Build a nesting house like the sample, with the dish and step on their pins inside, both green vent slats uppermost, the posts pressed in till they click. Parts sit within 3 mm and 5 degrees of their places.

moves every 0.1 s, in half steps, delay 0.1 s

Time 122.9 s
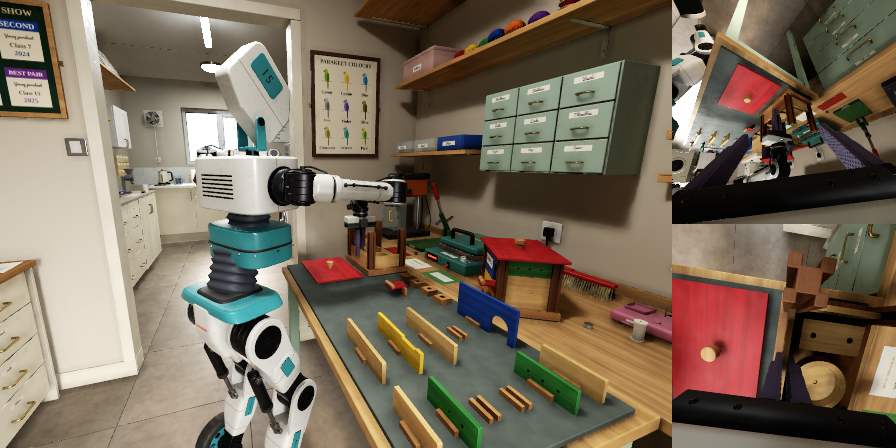C511 R525599567500600500594500533008e546523495 L470537605566568469542500591128e352492606

hold
hold
R500500500
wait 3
R500500500500500500514
hold
hold
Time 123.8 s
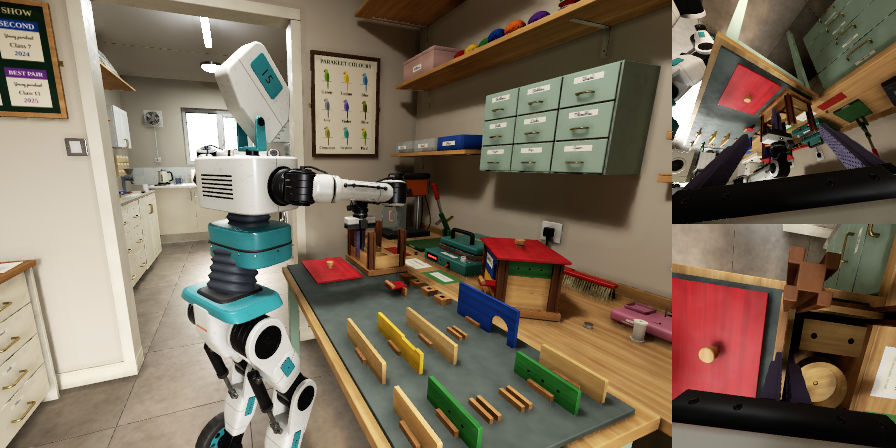C511 R525600567500600500594500533008e546523495 L469537605566568469542500591128e352492606

hold
hold
R500484500
R500462500
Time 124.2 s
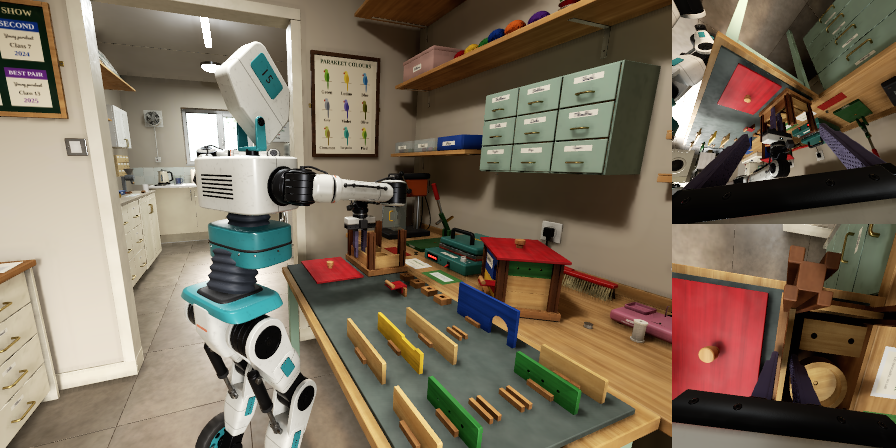C511 R526600567500600500594500533022e546523495 L469537605566568469542500591128e352492606

R502426492
R504396479
R510384454
R516392425
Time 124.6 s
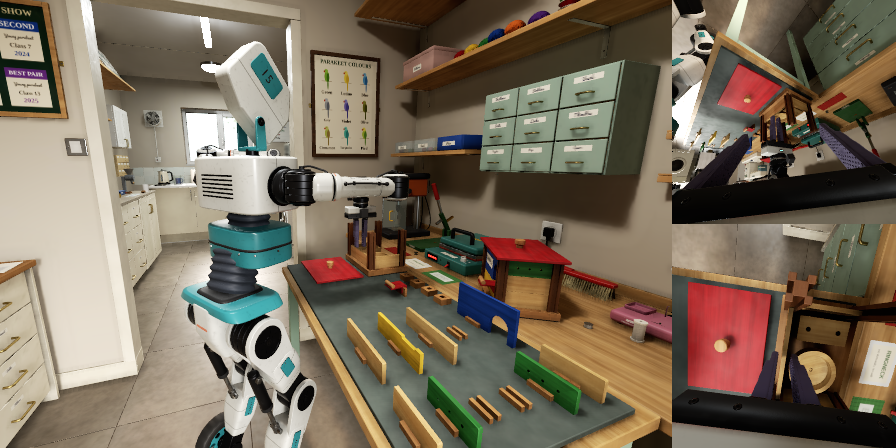C511 R526585565500600501594500533022e547517493 L469537605566568469542500591128e352492606

R521404406
R522416396
R525444385
R528474374
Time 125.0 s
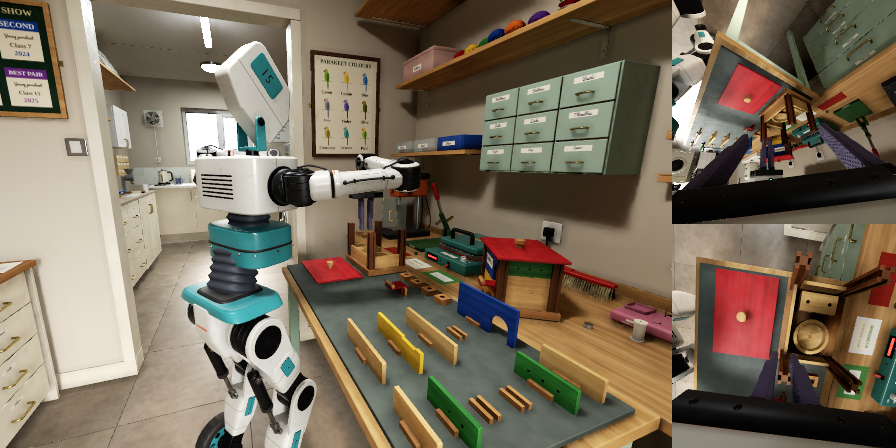C511 R530563546500600501594499533022e552508475 L469537605566568469542500591128e352492606

R529498369
R528512367
R527526368
R528536370
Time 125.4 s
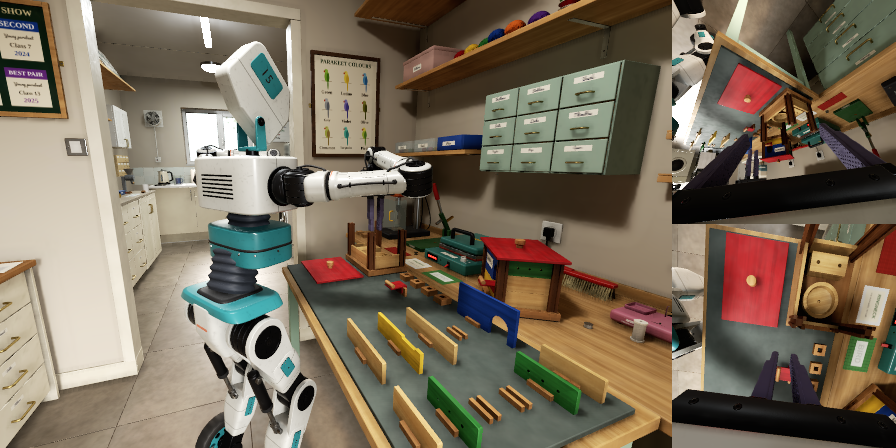C511 R536561519501600501594499533022e551510446 L469537605566568469542500591128e352492606

R529540369
R529542369
R528542370e409514382
R529542372e400516397 Le500500500
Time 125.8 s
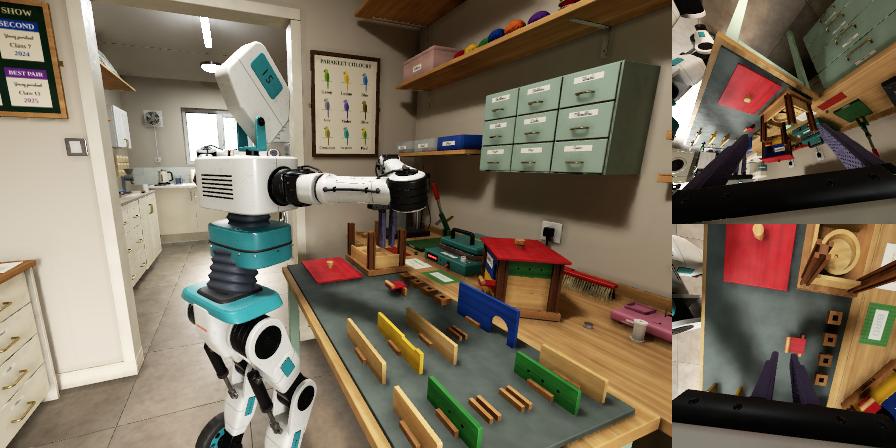C511 R543569490500600501594500533022e537515416 L469537605566568469542500591128e352492606

R527540373e396514415
R527540373e392510427
R528542370e400504445
R529542372e408506459
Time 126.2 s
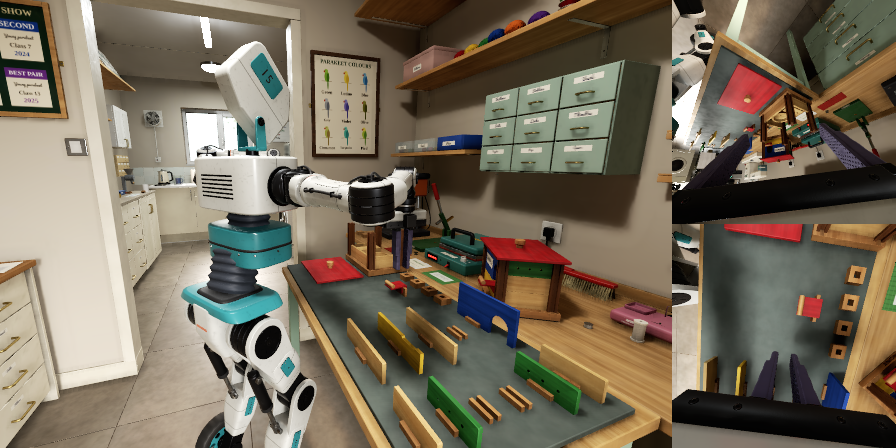C511 R549578463500600501594500533022e514518396 L469537605566568469542500591128e352492606

R528544374e423504471
R528548382e434502479
R523552401e459504489
R516550433e475504494
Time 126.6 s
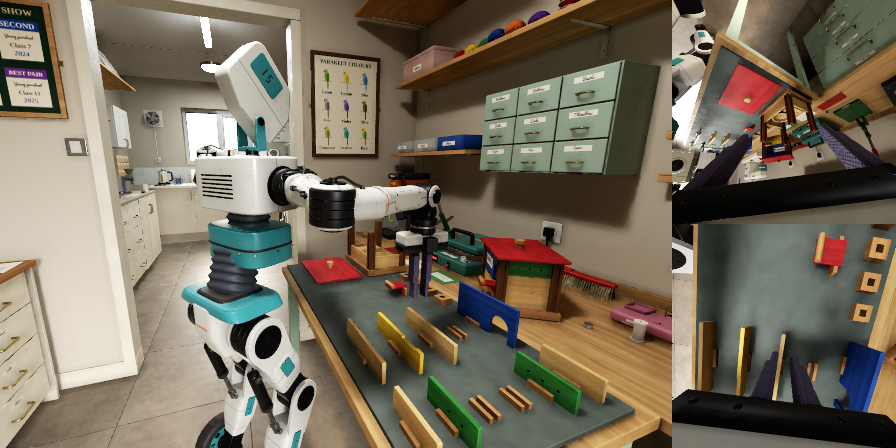C511 R555588435500600501594500533022e496519389 L469537605566568469542500591128e352492606

R509532464e489502497
R505512488
hold
hold
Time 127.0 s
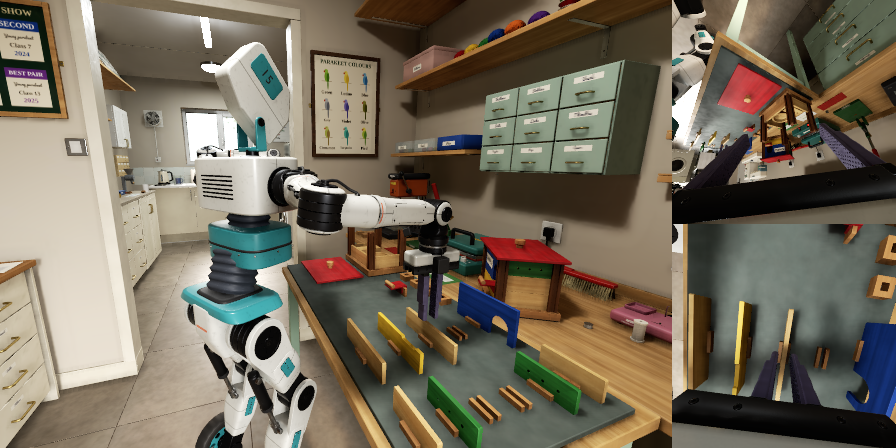C511 R557595426500600500594500533022e493519388 L469537605566568469542500591128e352492606

hold
hold
hold
R500536500
R501568502e508510502
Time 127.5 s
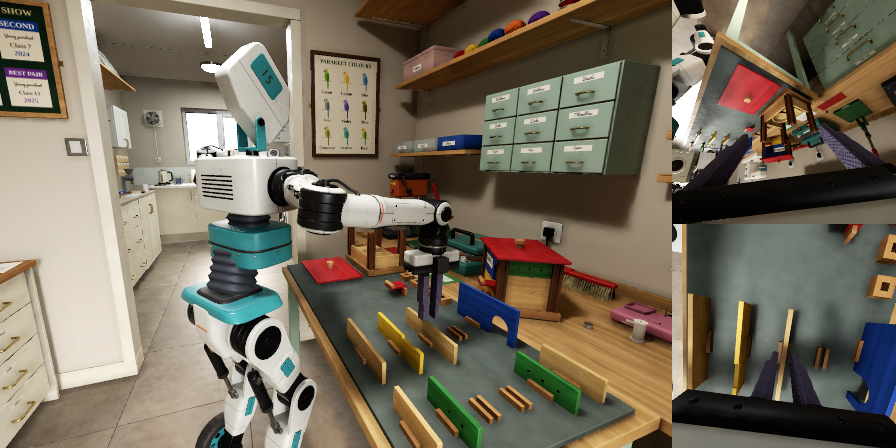C511 R557595426500600500594500533022e493519388 L469537605566568469542500591128e352492606

R500556500e509514504
R501526502
R500508500
R498502501
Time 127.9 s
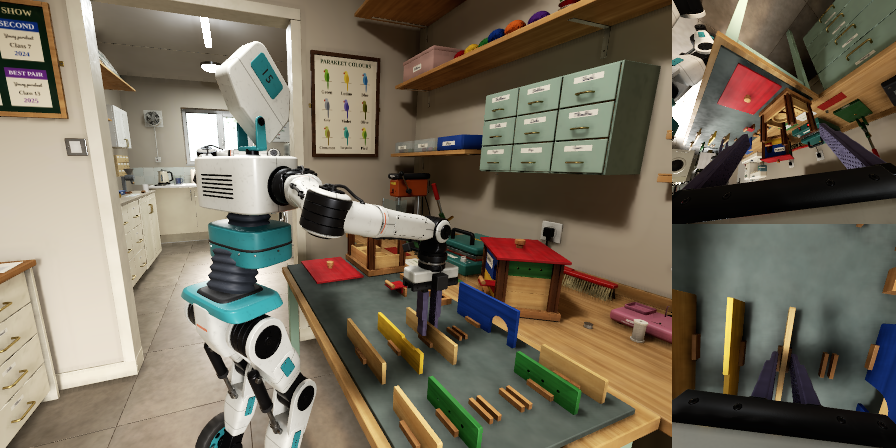C511 R557606426500600500594500533022e495521388 L470537605566568469542500591128e352492606

hold
hold
R500498500500500500478
hold
R500500500
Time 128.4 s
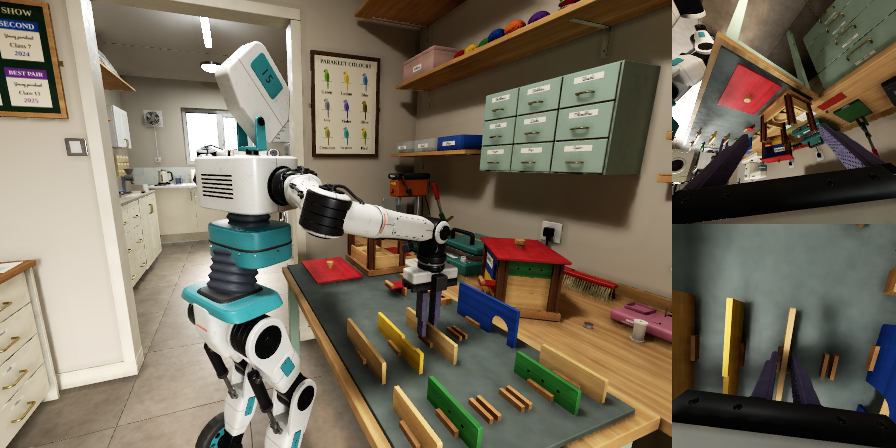C511 R557606426500600500594500533022e494521388 L469537605566568469542500591128e352492606

hold
hold
hold
R500498500
R500480500
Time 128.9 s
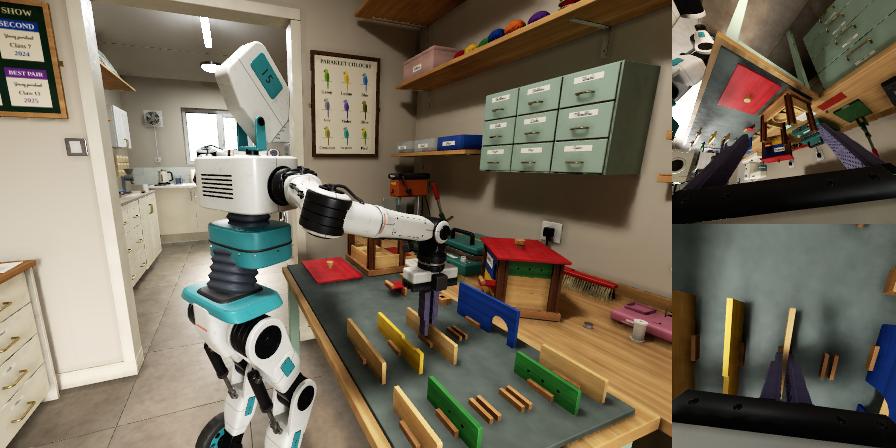C511 R557606426500600500594500533008e494521388 L469537605566568469542500591128e352492606

R499458505
R492434530e503492501
R486420559e516492504
R483426589e538492510
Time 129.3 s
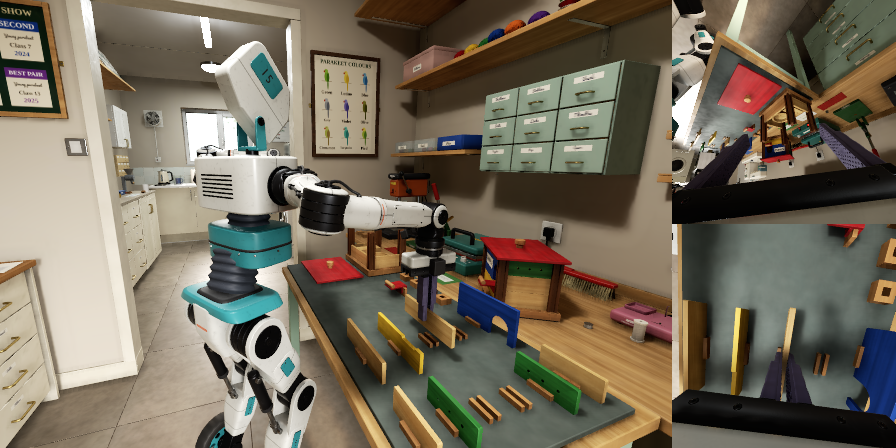C511 R556595430501600500594499533008e494520388 L469537605566568469542500591128e352492606

R477440611e560496518
R473448620e574502526
R473448620
R473448620
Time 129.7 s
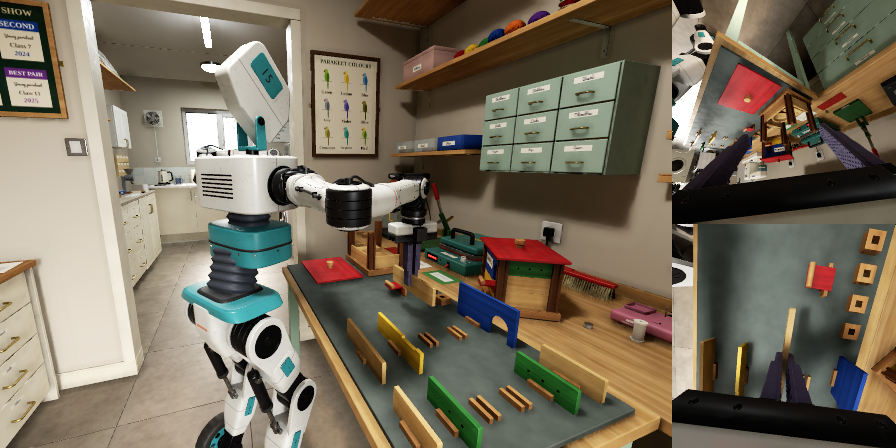C511 R551582454501600499594500533008e505519392 L469537605566568469542500591128e352492606

R473448620
R472448621
R473448620
R473448620
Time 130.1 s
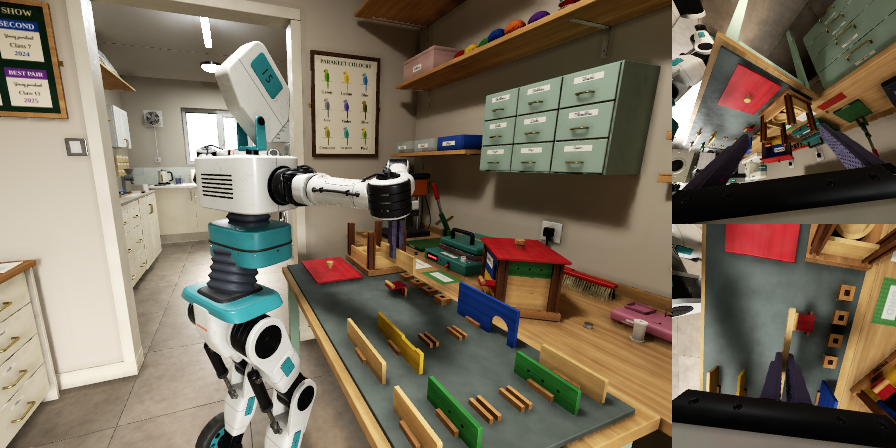C511 R545570480500600499594500533008e527516405 L469537605566568469542500591128e352492606

R473448620
R473448620
R474452622e556470627
R474460625
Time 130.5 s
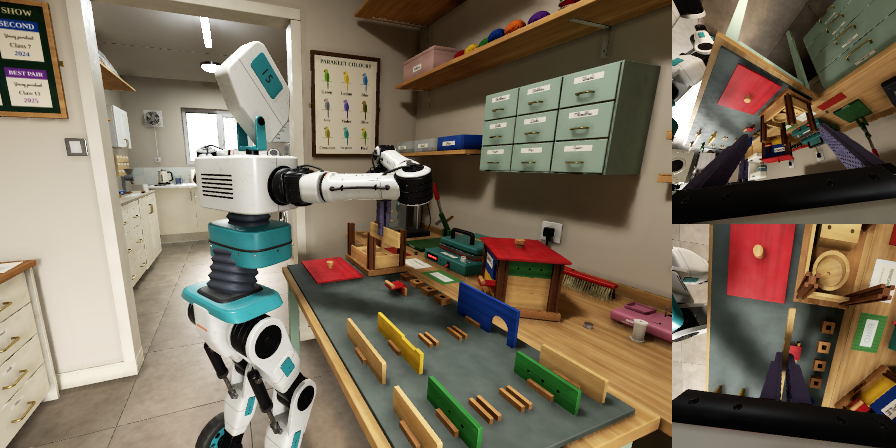C511 R539559506500600499594500533008e546512431 L469537605566568469542500591128e352492606

R472468626
R472480626
R473490627
R473496627
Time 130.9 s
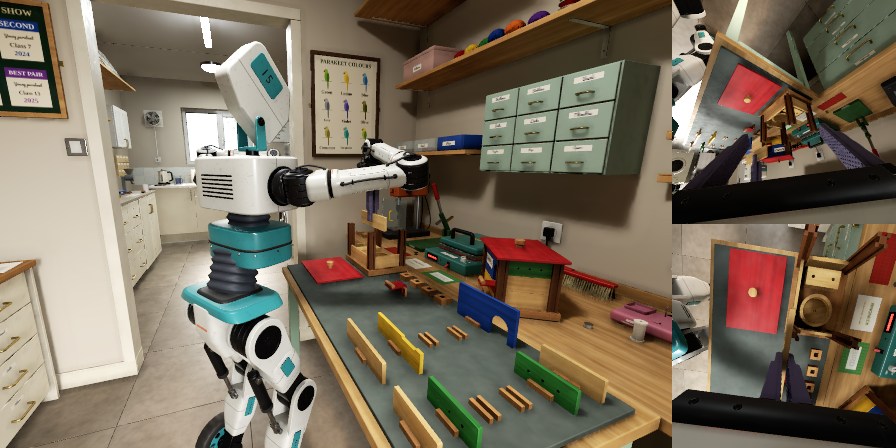C511 R533553534500600499594501533008e552506461 L469537605566568469542500591128e352492606

R474500625
R476510616e472488607
R478520604
R486530571
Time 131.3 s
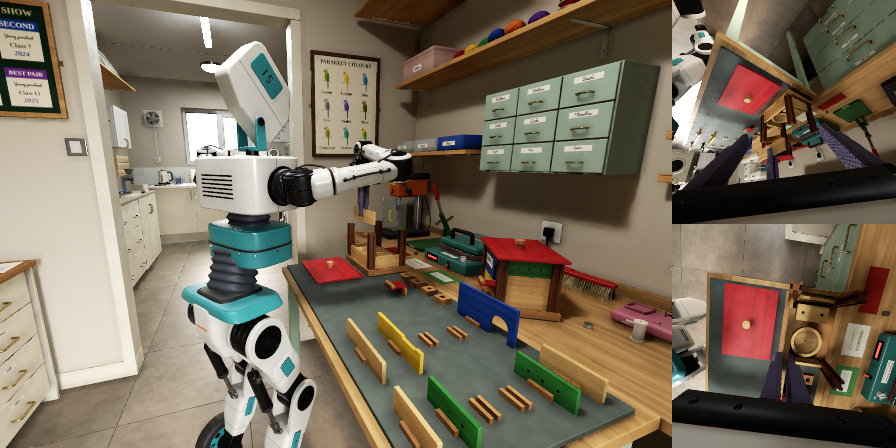C511 R527553560500600499594501533008e548503487 L469537605566568469542500591128e352492606

R495538535
R502526511
hold
R500502500
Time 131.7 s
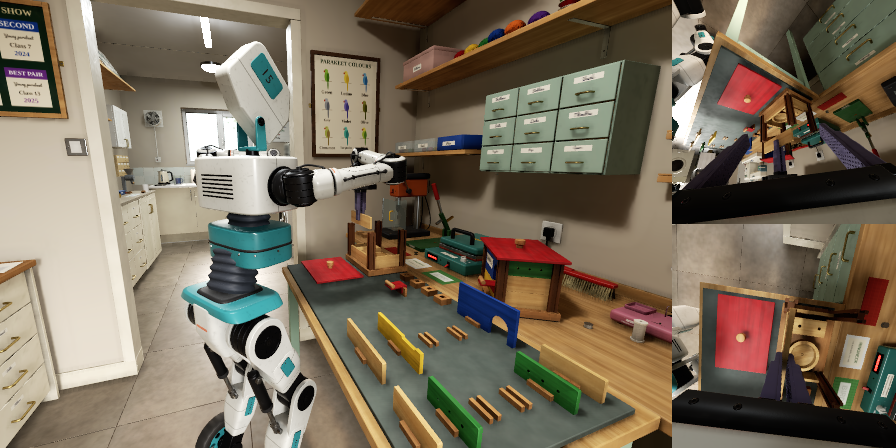C511 R526559567500600500594500533008e545504496 L470537605566568469542500591128e352492606

hold
hold
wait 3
R500502500
R498506501
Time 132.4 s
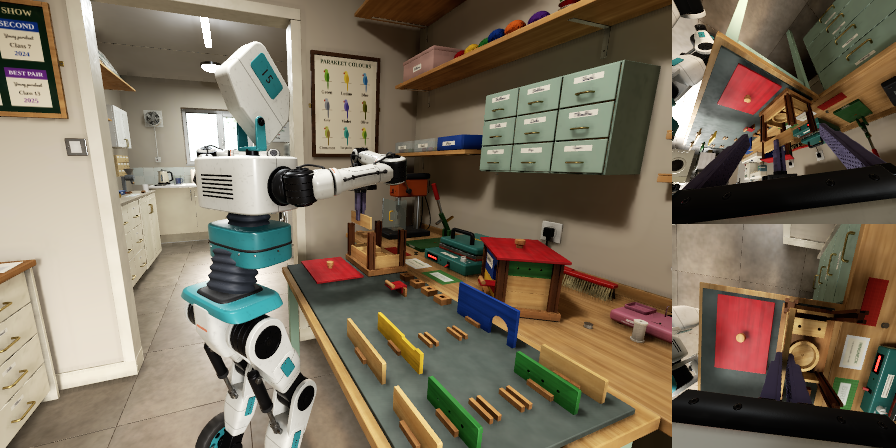C511 R526559567500600500594500533008e545505495 L469537605566568469542500591128e352492606

R500510500
R500510500
R500510500
R500510500
